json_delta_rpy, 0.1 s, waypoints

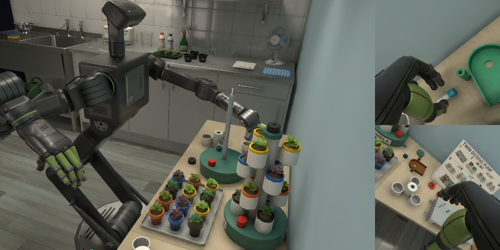R 203 -581 315, 0 -2 -100, 100 -1 0, 96, tips 15 -12 123, 21 106 124, 4 106 125, -13 107 122, -28 104 102. L 680 79 57, 1 7 -100, -100 0 -1, 24, tips 15 -28 123, 24 -67 125, 6 -67 125, -10 -40 66, -21 -39 59. Base. Camera 649 -1027 734, -26 86 -44, 95 32 6

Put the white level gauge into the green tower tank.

{"right": {"position": {"x": -0.6, "y": 0.0, "z": 0.1}, "rotation": {"roll": 0.0, "pitch": -0.1, "yaw": 0.0}, "thumb": {"thumb_x": -0.1, "thumb_y": 0.1, "thumb_z": 0.0}, "index": {"index_x": 0.0, "index_y": -0.1, "index_z": 0.0}, "middle": {"middle_x": 0.0, "middle_y": -0.1, "middle_z": 0.0}, "ring": {"ring_x": 0.0, "ring_y": -0.1, "ring_z": 0.0}}, "left": {"position": {"x": 6.3, "y": -3.2, "z": -20.0}, "rotation": {"roll": 0.1, "pitch": 0.1, "yaw": 0.0}, "grip": 0.26, "thumb": {"thumb_x": 0.0, "thumb_y": 1.5, "thumb_z": 0.9}, "index": {"index_x": 0.0, "index_y": -0.7, "index_z": 0.0}, "middle": {"middle_x": 0.0, "middle_y": 0.5, "middle_z": 0.0}, "ring": {"ring_x": -0.1, "ring_y": 0.6, "ring_z": 0.3}, "little": {"little_x": 0.5, "little_y": -0.9, "little_z": 0.1}}, "base": {"forward": -0.2, "left": -0.2, "turn_left": 0.0}}
